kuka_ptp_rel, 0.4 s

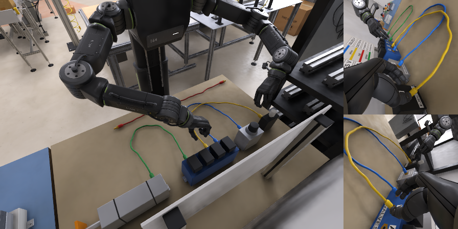R joints 74 45 -91 93 95 -38 -55, 562 -106 947, 34 2 -94, 3 100 3, 25, tips 14 21 105, 20 59 106, 6 58 105, -9 34 52, -18 33 47. L joints 58 54 -66 85 103 -54 -77, 568 227 947, 32 -3 -95, -3 100 -4, 25, tips 14 -21 104, 20 -58 105, 5 -58 105, -9 -34 53, -18 -33 47. Torso joints 782. Base. Camera 823 -366 1505, -57 31 -77, 51 86 -4

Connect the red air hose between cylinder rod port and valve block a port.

R: PTP_REL {A1 -1.35, A2 9.48, A3 0.10, A4 14.25, A5 -33.52, A6 -3.16, A7 49.17}
R: SET_ring({ring_x 0.1, ring_y 0.2, ring_z 1.0})
R: SET_little({little_x 0.3, little_y 0.4, little_z 1.6})
L: PTP_REL {A1 -0.56, A2 10.02, A3 -4.14, A4 15.79, A5 -25.17, A6 10.58, A7 45.30}
L: GRIP(25.2)
L: SET_ring({ring_x 0.1, ring_y 0.0, ring_z 0.9})
